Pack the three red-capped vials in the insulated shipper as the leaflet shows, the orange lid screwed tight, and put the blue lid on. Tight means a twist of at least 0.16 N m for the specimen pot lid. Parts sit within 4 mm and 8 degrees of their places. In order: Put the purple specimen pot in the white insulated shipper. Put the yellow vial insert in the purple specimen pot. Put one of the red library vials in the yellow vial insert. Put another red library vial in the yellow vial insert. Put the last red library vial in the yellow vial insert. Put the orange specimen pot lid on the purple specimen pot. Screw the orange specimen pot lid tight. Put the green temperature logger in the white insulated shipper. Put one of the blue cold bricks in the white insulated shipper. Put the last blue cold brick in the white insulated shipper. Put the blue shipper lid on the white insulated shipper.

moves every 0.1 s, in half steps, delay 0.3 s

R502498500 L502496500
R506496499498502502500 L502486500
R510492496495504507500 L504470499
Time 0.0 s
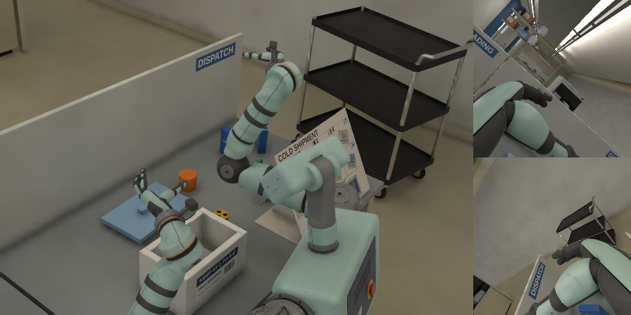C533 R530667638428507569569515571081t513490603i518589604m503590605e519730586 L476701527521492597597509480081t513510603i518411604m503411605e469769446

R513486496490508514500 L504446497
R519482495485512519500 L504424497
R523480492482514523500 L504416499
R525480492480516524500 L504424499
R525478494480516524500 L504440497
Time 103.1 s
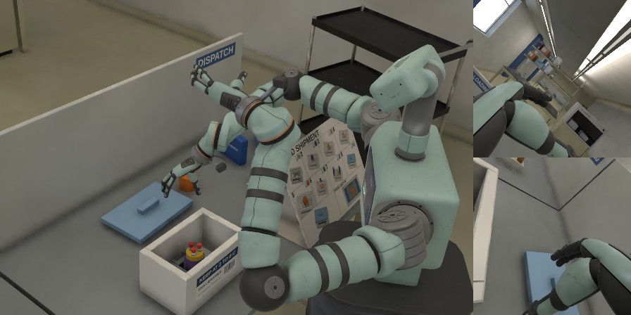C533 R483760596500600500402500483079t513493604i518585605m504585606e559693645 L504635531490492599599509511081t513510603i518411604m503411605e531696442

R506514592500506500500
R508516590
R507516586500504502500
R506516582500506502500
R506516580
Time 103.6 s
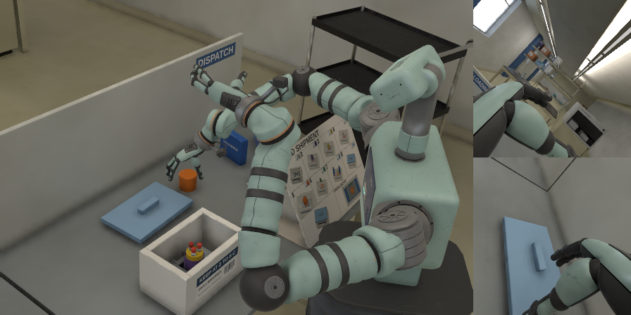C533 R484765623501600499401501487079t513493604i518585605m504585606e569694654 L504635531490492599599509511081t513510603i518411604m503411605e531696442

R505518576502504500500
R506522570
R505524562500502500500
R503526554500504502500
R503526538
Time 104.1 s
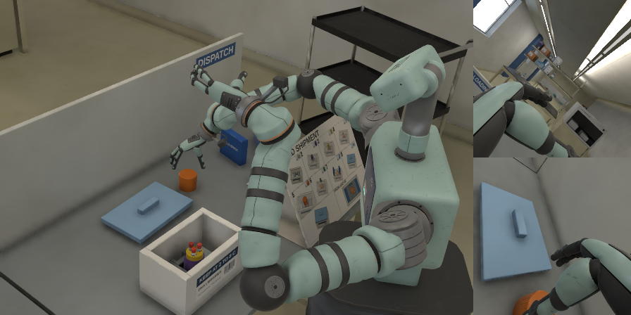C533 R485771646500600500400500491079t513493604i518585605m504585606e575697657 L504635532490492599599509511081t513510603i518411604m503411605e531696442

R503522520
R503512506
hold
hold
hold
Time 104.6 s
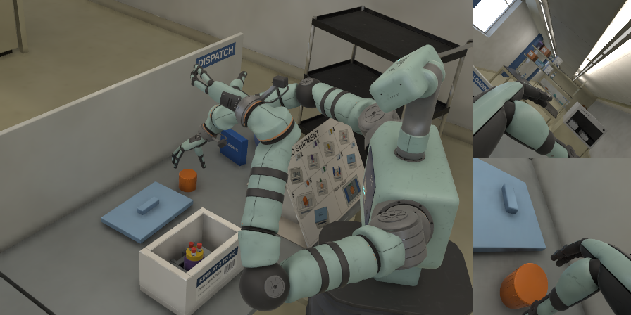C533 R485778658500600499400500493079t513493604i518585605m504585606e575705657 L504635532490492599599509511081t513510603i518411604m503411605e531696442

hold
hold
R501494496
R501494494
hold
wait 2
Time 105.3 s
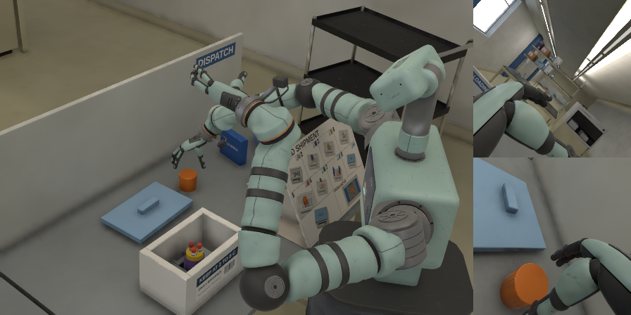C533 R485778657499600500400499493079t513493604i518585605m504585606e575705657 L504635532490492599599509511081t513510603i518411604m503411605e531696442

Re489486496
Re483474493
Re483476493
Re480478491
hold
hold
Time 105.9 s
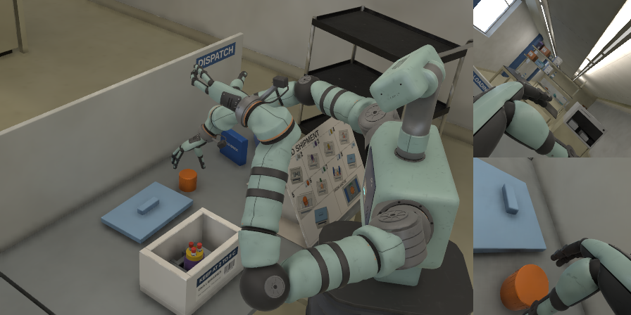C533 R485778657499600500400499493079t513493604i518585605m504585606e574702656 L504635532490492599599509511081t513510603i518411604m503411605e531696442

hold
hold
R501508496t500505500i500494500m500496500
R501522492502500498500
R501530494m500496500
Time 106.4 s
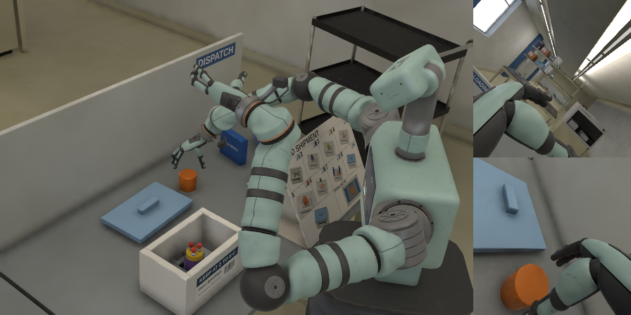C533 R485778657499600500400499493079t513493604i518585605m504585606e572698655 L504635532490492599599509511081t513510603i518411604m503411605e531696442

R502532498t500501500m500500499
R504526497t500506501i500496501m500498500e488518490
R504518497t500501500i500499500m500500499e495516493
R502508498t500505500i500497500m500498500e497512494
Rt500506500i500496500m500498500
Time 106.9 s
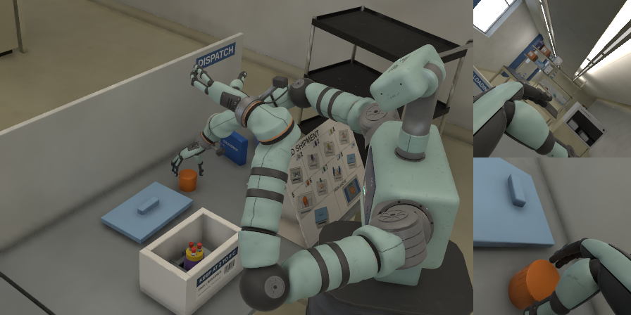C533 R485786656501600500400501493069t513498605i518579605m504581605e570703653 L504635532490492599599509511081t513510603i518411604m503411605e531696442

Rt500498500i500502500
hold
Rt500500499i500498499m500497500
Rt500508499i500494500m500495500
Ri500496500m500495500
Rt500504500i500494500m500495500
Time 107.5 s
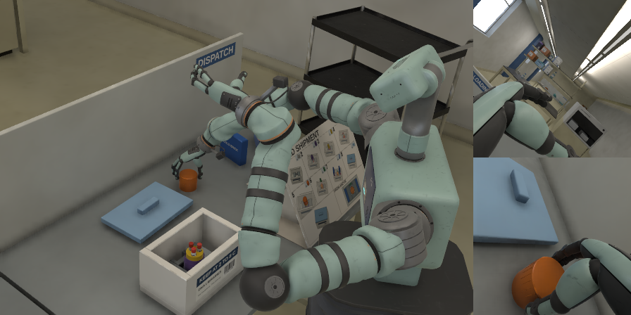C533 R485788656501600500400501493065t513501605i518578606m504579605e569705652 L504635532490492599599509511081t513510603i518411604m503411605e531696442

Rt500498500i500499500m500495500
Rt500505500i500497500m500499500
Rt501516499i500493500m500498500
Rt501525497i500488499m500496499
R502492498t501524497i499486499m500493499
R501480496t501524497i499484499m500491499
R500464488500496500500
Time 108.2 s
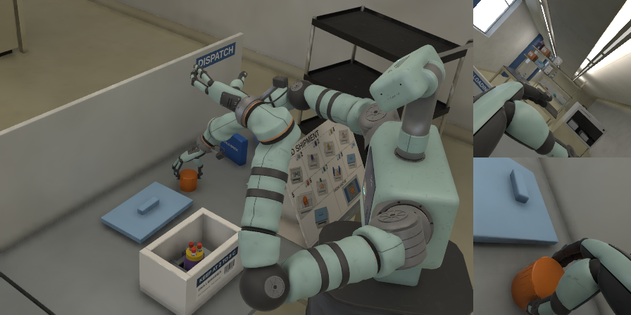C533 R485788656501600500400501493054t513506604i518573605m504573605e569705652 L504635532490492599599509511081t513510603i518411604m503411605e531696442

R492454463500486500500t502523496
R481448440500476500500t502524496
R475450425500468500500
R471456416500466500500
R473460413498466500500e470498477
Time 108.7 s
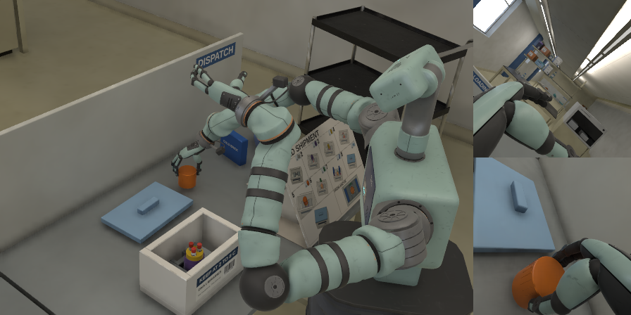C533 R483782653500600500401500488052t512508605i518573605m503573605e569701653 L504635532490492599599509511081t513510603i518411604m503411605e531696442

R475462415498464500500
R483462416500464500500
R492462416500466500500
R500462417500466500500
R506464420500466500500
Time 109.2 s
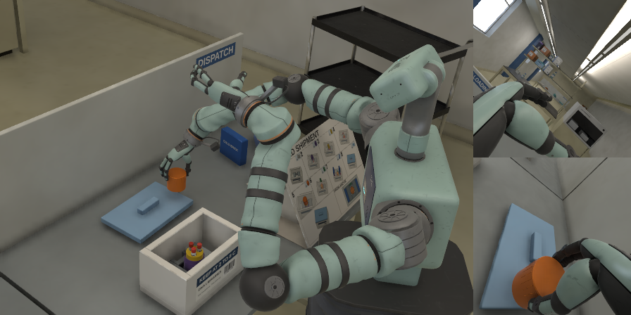C533 R476771630500600500410500457052t513508605i518573605m503573605e563699648 L504635532490492599599509511081t513510603i518411604m503411605e531696442

R510462419498464500500e480488481
R515462420498466500500
R518464418500466500500
R522464419500464500500
R525462421500464500500
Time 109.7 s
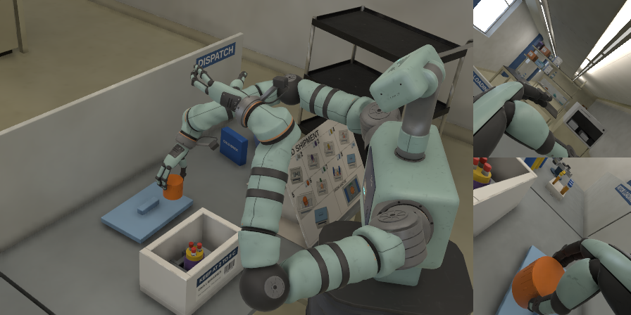C533 R476761608500600500429500429052t513508605i518573605m503573605e558696644 L504635531490492599599509511081t513510603i518411604m503411605e531696442

R527462422498466498500
R527462422498466498500
R529464422500466500500e476486470
R529468424500466500500e476486468
R528472426500468498500
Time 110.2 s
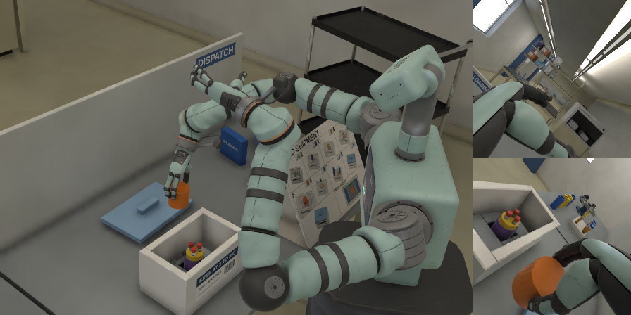C533 R482751585500600500457500410052t513508605i518573605m503573605e554693639 L504635531490492599599509511081t513510603i518411604m503411605e531696442

R526476428500470500500
R523480433498470500500
R524490437498472500500
R522500441500474500500
R520514450500478500500
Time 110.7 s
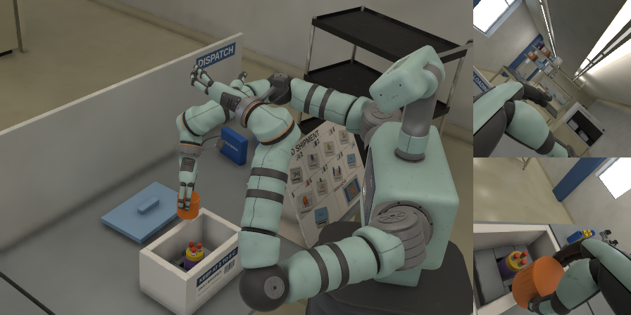C533 R490744564500600501488501401052t513508605i518573605m503573605e548690630 L504635531490492599599509511081t513510603i518411604m503411605e531696442

R516528461500482500500
R510530478500490500500e490518475
R507524491498496500500e496512489
R506514499
R505504503500500500500
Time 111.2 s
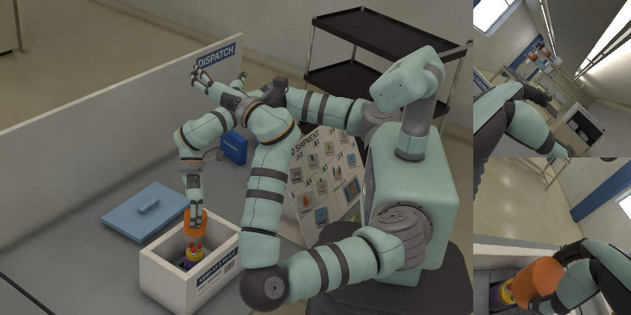C533 R495747549500600501511500401052t513508605i518573605m503573605e543694620 L504635531490492599599509511081t513510603i518411604m503411605e531696442

hold
R502496500
R502498500
R501510504
R501526506
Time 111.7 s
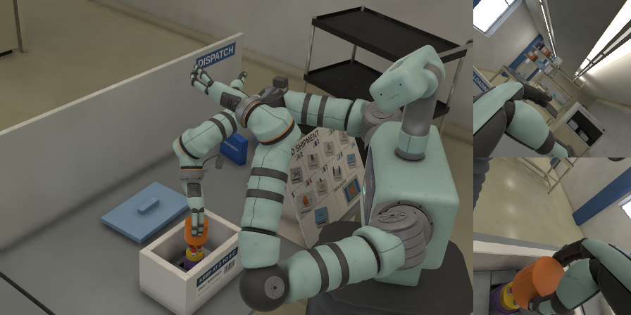C533 R496750548500600500513500401052t513508605i518573605m503573605e543696619 L504635531490492599599509511081t513510603i518411604m503411605e531696442

R501540504
R502548502
R504544501
R502534502
R502524500
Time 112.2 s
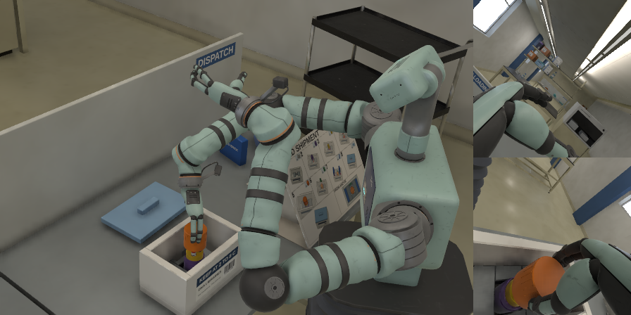C533 R495758549501600500513500401052t513508605i518573605m503573605e543699618 L504635531490492599599509511081t513510603i518411604m503411605e531696442

R504518499
R502514502
R502510502
R502504502t500523496m501492499
hold
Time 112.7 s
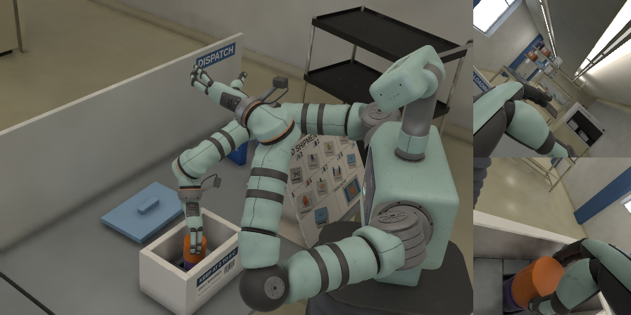C533 R495767549500600500513500401052t513508605i518573605m503573605e543706617 L504635531490492599599509511081t513510603i518411604m503411605e531696442

hold
hold
hold
hold
R504506501500514500500
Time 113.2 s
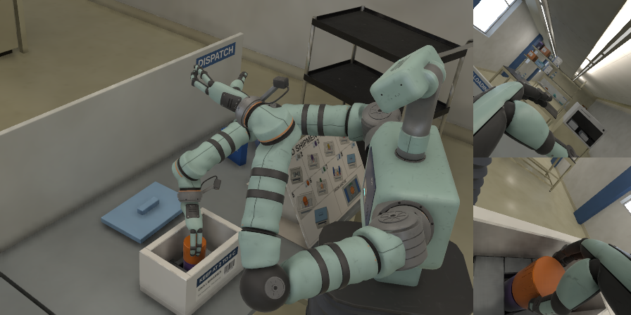C533 R495768549500600500513500401052t512508604i518573605m504573605e544707617 L504635531490492599599509511081t513510603i518411604m503411605e531696442

R504508501500532500500
R502508502500558500500e507470529
R502508502502578500500t503524496
R504508501500574500500
R504508501500564500500e488418480
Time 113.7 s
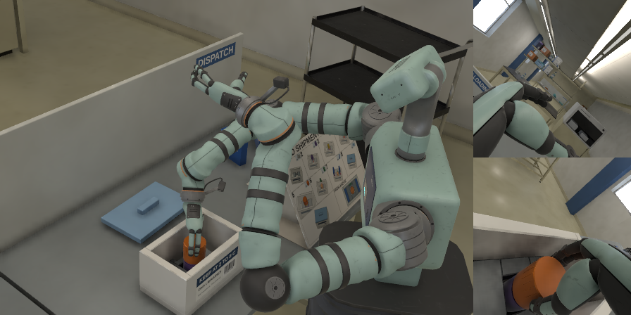C533 R495768549500600500495500400052t511508604i518573605m504573605e544706619 L505635531490492599599509511081t513510603i518411604m503411605e531696442

R504508501500558500500e488420468
R506510501500558498500t504524497e496484490
R506508501500566498500e502536510
R505508503500574500500e501548508
R504508501500582502500e493542485
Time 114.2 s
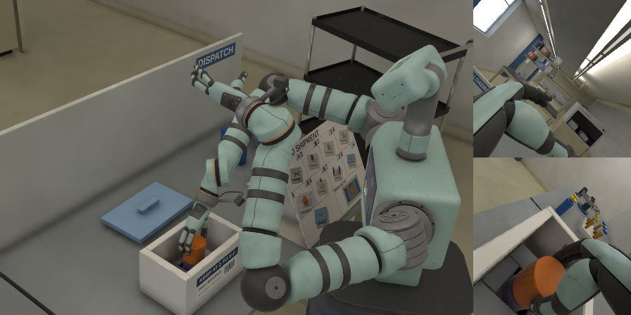C533 R496768548500600500436500423052t511508604i518573605m504573605e543685619 L504635531490492599599509511081t513510603i518411604m503411605e531696442

R504508499500590502500t502523496m500492499e485528462
R504508499500594500500e480518443
R504508497500594500500e477512429
R504508497500594500500e480506420
R504508499502592500500e486504419
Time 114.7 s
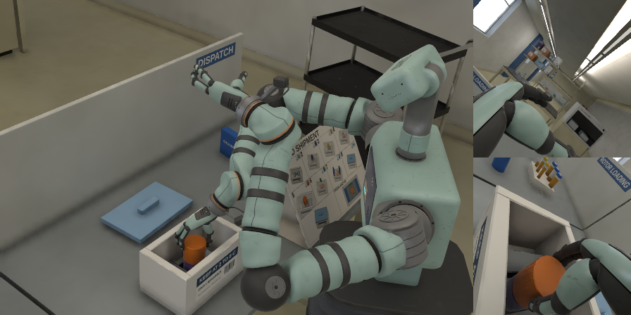C533 R496768549499600499401499489052t512508604i518573605m504573605e542693617 L505635531490492599599509511081t513510603i518411604m503411605e531696442

R504508499502582500500e490498419
R504506499500566500500e494490432
R504506501500536500500
hold
hold
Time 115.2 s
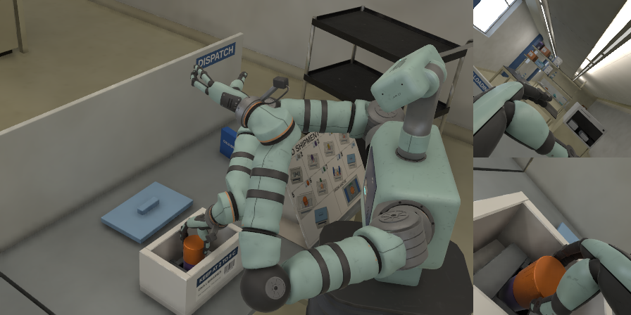C533 R496768548499600500424499565052t511509604i518573605m504573605e538692597 L504635531490492599599509511081t513510603i518411604m503411605e531696442

hold
hold
hold
R504504501500502498500t501517498i499488499m500493499
R502500502t500506500i500496500m500498500
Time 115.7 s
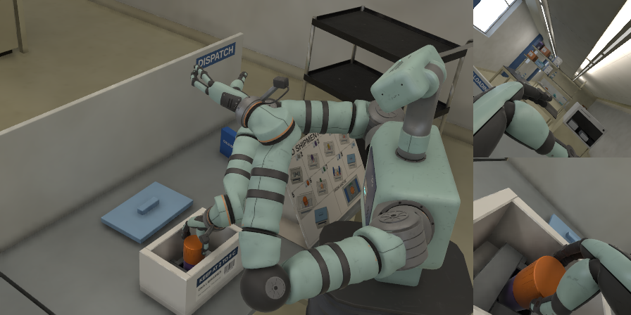C533 R496768548499600500431499572052t511508604i518573605m504573605e538691592 L504635531490492599599509511081t513510603i518411604m503411605e531696442

R502498502t500499500i500501500m500501500
R504496501t500499500i500501500m500501500
R504492501t500499500i500502500m500502500
R504488501t500498500i500502500m500502500
R502484502t501493500i500505500m500506500
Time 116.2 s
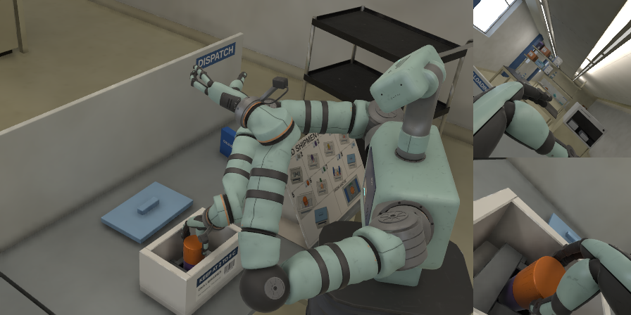C533 R496768548500600500432500573056t511507604i518575605m504575605e538691592 L504635531490492599599509511081t513510603i518411604m503411605e531696442

R502482502500498500500t501489500i500509500m500510500
R502488502500486500500t501491500i500507500m500507500
R503494504500470500500t501495500i500502500m500502500
R503498504500440500500
R503498504500414500500
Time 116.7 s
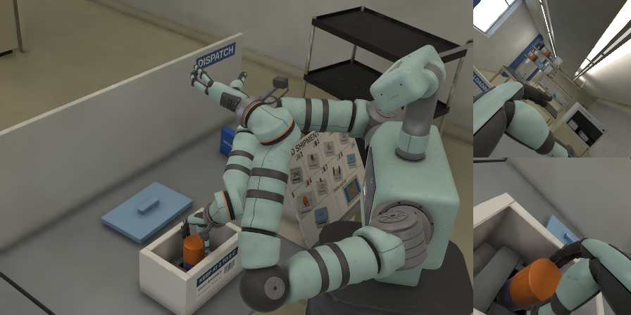C533 R496765548500600500430500571072t511498604i518583605m503583605e538689593 L504635531490492599599509511081t513510603i518411604m503411605e531696442

R503498504500402500500
R503498504500398500500t501501500e523512587
R503498504500398498500
R502498502498400498500
R502498502498410500500e514484534
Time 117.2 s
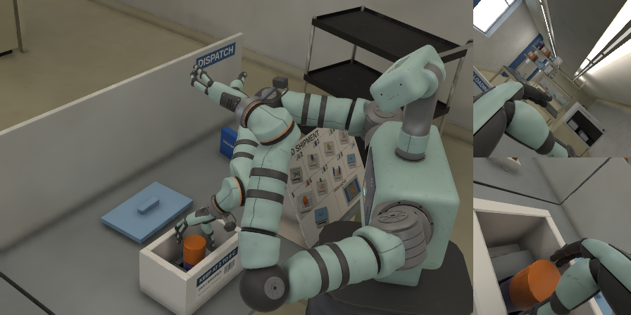C533 R496765548500600501400500508075t512495604i518583605m503583605e540691609 L504635531490492599599509511081t513510603i518411604m503411605e531696442

R502498502498418498500
R500496502498422498500
R496494501498428500500e503520508
R498496498498432502500e507570515
R502498502500424500500
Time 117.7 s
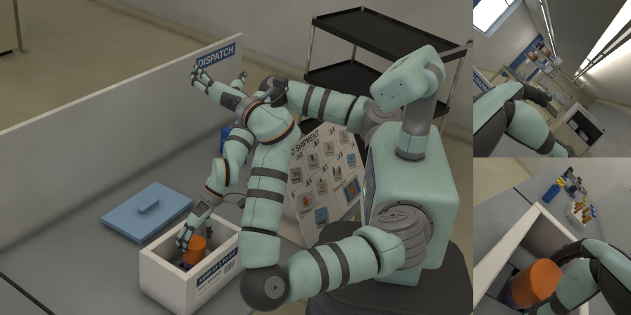C533 R496766549501600501430502428074t513496604i518583605m503583605e544688622 L504635531490492599599509511081t513510603i518411604m503411605e531696442

R503498504500410500500
R502496500498402500500
R501496496498400500500
R501496496500406500500e477530401
R504496497502420500500e482526398
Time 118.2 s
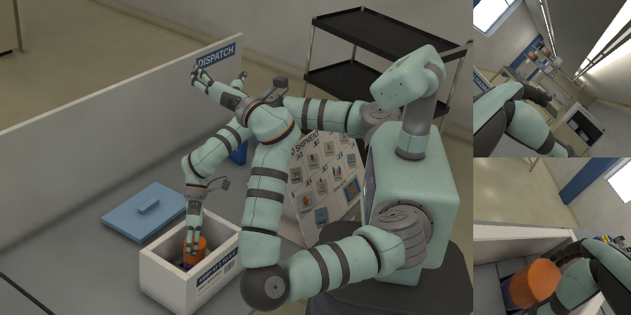C533 R495765549500600501499501400074t513496604i518583605m503583605e545702622 L504635532490492599599509511081t513510603i518411604m503411605e531696442

R506498499502444500500
R504498501502474502500
hold
hold
hold
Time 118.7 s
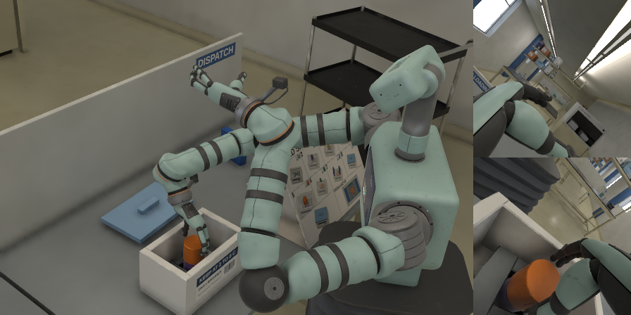C533 R495765548501600499565499424074t513496604i518583605m503583605e541711599 L504635531490492599599509511081t513510603i518411604m503411605e531696442

hold
hold
R504498501
R505498503
hold
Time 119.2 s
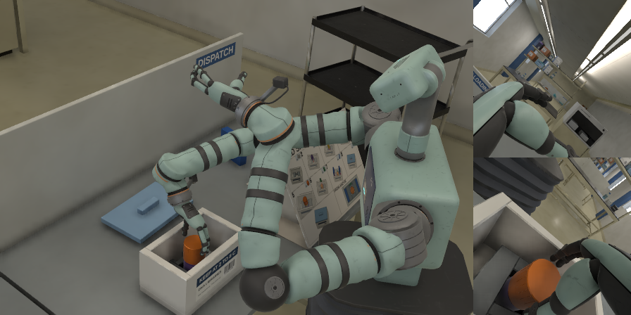C533 R495765548500600500566500424074t513496604i518583605m503583605e540710598 L504635531490492599599509511081t513510603i518411604m503411605e531696442

hold
hold
R504504501t500504500i500497500m500497500e503512491
R504510501t500506500i500494500m500495500e504518489
R504508501t500506500m500495500e502514489
R504504501t500506500i500495500m500495500e498510490
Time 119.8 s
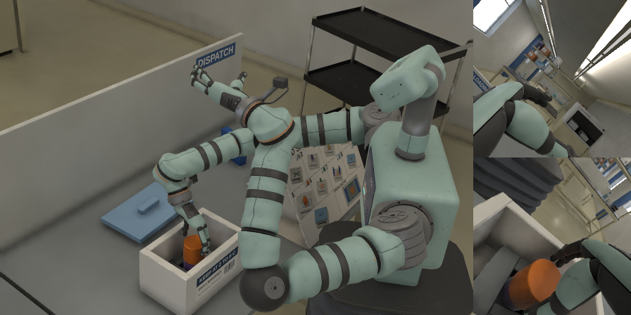C533 R495765549500600500566500424074t513496604i518583605m503583605e540710598 L504635531490492599599509511081t513510603i518411604m503411605e531696442

R504502501t500506500i500495500m500495500
Rt500506500i500494500m500495500
R502496502t500506500i500495500m500495500
Rt499500500i499500500m500495500
Rt500505500i499496500m500499500
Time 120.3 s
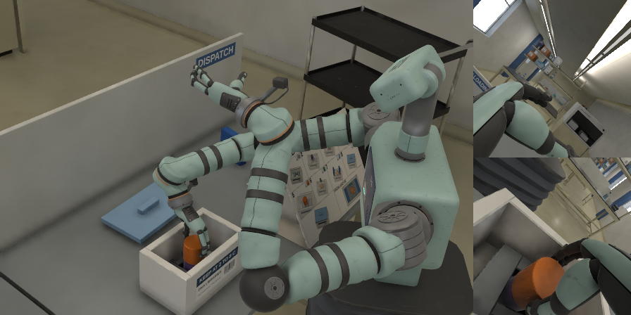C533 R495768549500600500566500424059t513504604i518575605m504576605e541714597 L504635531490492599599509511081t513510603i518411604m503411605e531696442

Rt501517499i499490500m500496500
Rt502528496i500483499m500493499
R504498501500502500500t502530495i500481498m500491498
R504504501500514500500i500480497m500489498
R504508501500530500500
R503508504500560500500i499481498m500490499
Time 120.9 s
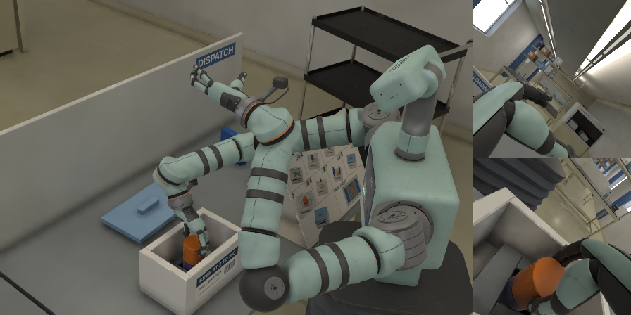C533 R495768549500600500566500424053t513507604i518573605m503573605e541714597 L504635531490492599599509511081t513510603i518411604m503411605e531696442

R503508506500586500500t502530494
R503508506500598500500
R503508506500600500500
R503510506498600500500
R503510504498598500500
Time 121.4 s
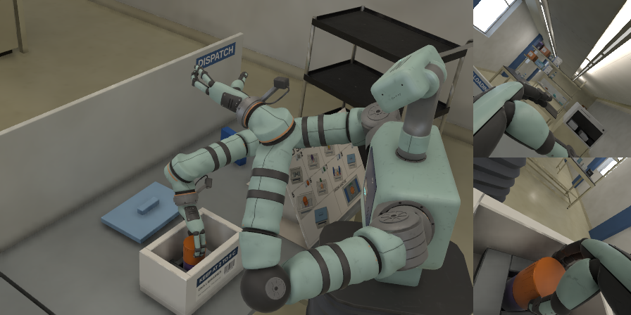C533 R495768548500600501527501404052t512507605i519572605m503572605e545717612 L505635531490492599599509511081t513510603i518411604m503411605e531696442

R505508503500598500500
R507510503500600500500
R504510501500600500500
R502508502500600500500t504528495i499480498
R504508501500600500500
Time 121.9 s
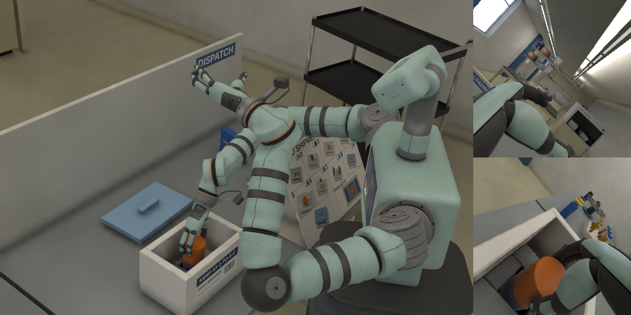C533 R496768549500600501438501422052t512508604i519573605m503573605e550713627 L505635531490492599599509511081t513510603i518411604m503411605e531696442

R504508501500600500500
R504508501502600500500e479520425
R504508501502598500500e480514418
R504508501502586502500e487512425
R504508501502570500500e491506437
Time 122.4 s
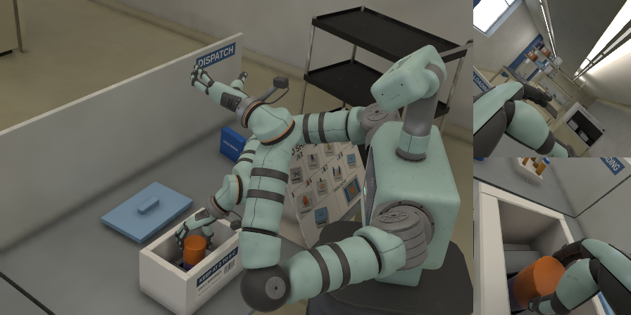C533 R496769548500600499400500506052t513508605i519573605m503573605e547719617 L504635531490492599599509511081t513510603i518411604m503411605e531696442

R504508501502540500500
R505506503502514500500
R505506503
hold
hold
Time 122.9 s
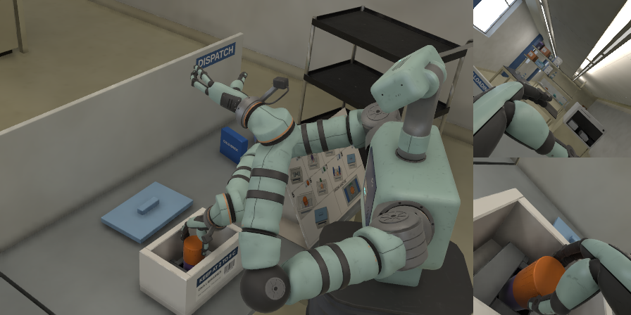C533 R496769548500600500427499568052t514508605i519573605m503573605e544720600 L504635531490492599599509511081t513510603i518411604m503411605e531696442

hold
hold
R505504503t501522497i499485499m501492499
R507500503t500507500i499495500m500497500
R505498503t500499500i500501500m500501500
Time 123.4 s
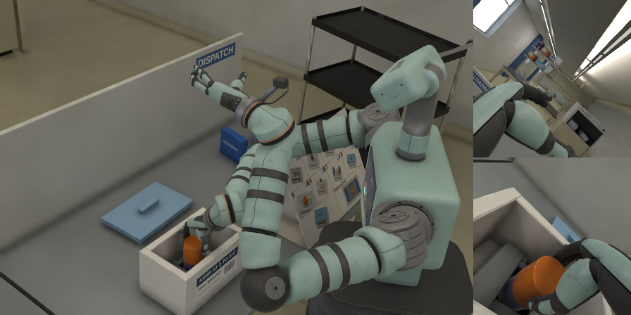C533 R496769548500600501428499569052t514508605i519573605m503573605e544720600 L504635531490492599599509511081t513510603i518411604m503411605e531696442

R504498501t500499500i500501500
R504494501t500499500i500502500m500502500
R504488501t500498500i500502500m500502500
R504484501t500494500i500505500m500506500
R502484502498498500500t499489500i500510500m500510500
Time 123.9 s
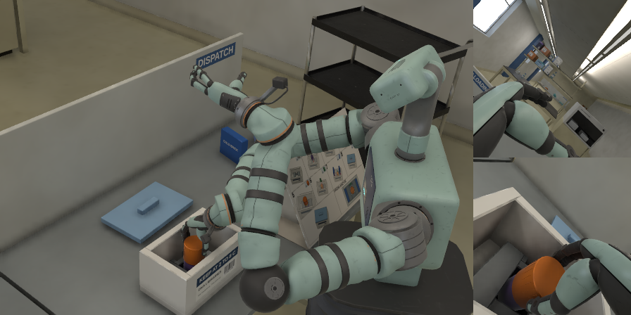C533 R496769548500600501428500569056t514506605i519574605m503574605e544720600 L504635531490492599599509511081t513510603i518411604m503411605e531696442

R502488502498490500500t499491500i499508500m500507500
R502494502500482500500t499496500i499503500m500503500
R503498504500478500500i499498500
R503498504500478500500
R504498501500478500500
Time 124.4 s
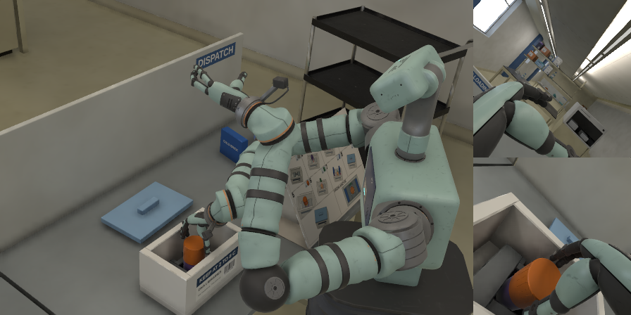C533 R496766548500600500426500567075t513496605i519584605m503583605e543719601 L504635531490492599599509511081t513510603i518411604m503411605e531696442

R504498501500478500500
R502496502500478500500
R502496502500478500500
hold
R502498502500496500500
